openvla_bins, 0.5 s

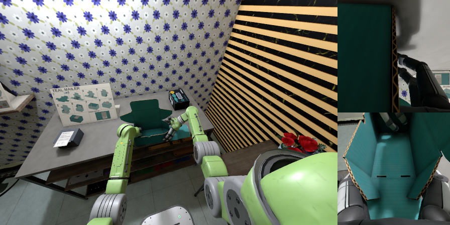R -36 144 841, -75 56 35, -18 -69 70, 126, tips 17 -73 146, 18 71 147, -18 65 149, -18 -66 149. L -249 148 831, -12 17 98, -98 11 -14, 4, tips 18 4 143, 18 -16 143, -18 -16 144, -18 4 145. Base. Camera 1523, 0 -72 -70

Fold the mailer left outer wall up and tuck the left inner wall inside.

128 128 129 128 128 128 227 128 128 128 128 125 129 129 125 129 129 131 129 128 118 118 125 130 128 12 128 133 130 128 121 130 128 120 131 128 136 133 128 128 128
